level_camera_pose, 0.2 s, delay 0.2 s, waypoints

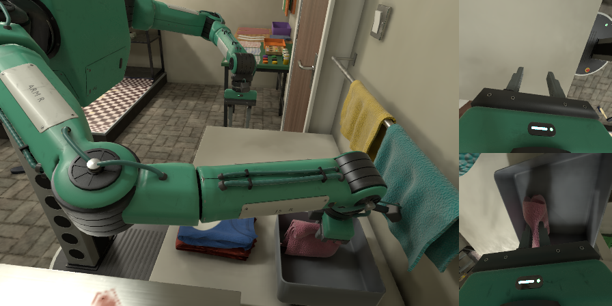R 212 464 408, 3 94 34, -10 34 -94, 14. L 46 458 891, -2 98 -21, -99 0 10, 50. Base. Camera 571, 1 55 84, 100 -3 0
R553616352503594534490534406014 L512615473498598479401500510050 B500500500

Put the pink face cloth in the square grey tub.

R552622346503596527490527404008 L512615473498598478401500510050
